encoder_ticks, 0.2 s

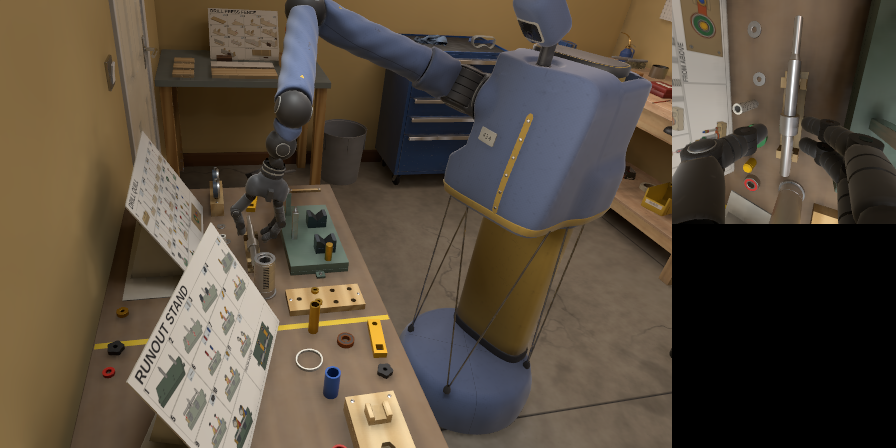R joints 117 33 -126 103 -65 2 -1, 840 -239 79, 23 -10 -97, -89 37 -26, 42, tips 0 -33 177, 15 32 178, -15 31 178. Torso joints 599. Base. Camera 1386 780 845, -53 -65 -53, -80 59 8
3384,2424,610,3223,1307,2074,2040,42,0,-33,177,15,32,178,-15,31,178,599,0,0,2048

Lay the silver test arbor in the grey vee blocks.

3378,2420,609,3220,1306,2068,2046,42,0,-33,177,15,32,178,-15,31,178,599,0,0,2048
